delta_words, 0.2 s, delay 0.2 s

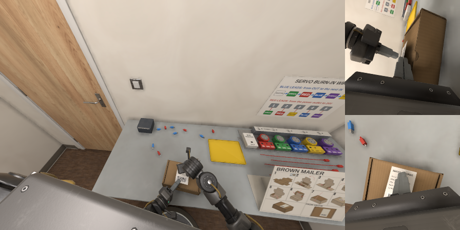R 73 734 273, -8 93 37, 97 0 22, 0. L 33 748 189, 67 12 74, -5 99 -12, 0. Base. Camera 1640, 0 71 70, 100 0 0

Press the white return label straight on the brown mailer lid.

R left 1 down 17 near 1 L left 1 open 1 B500500500
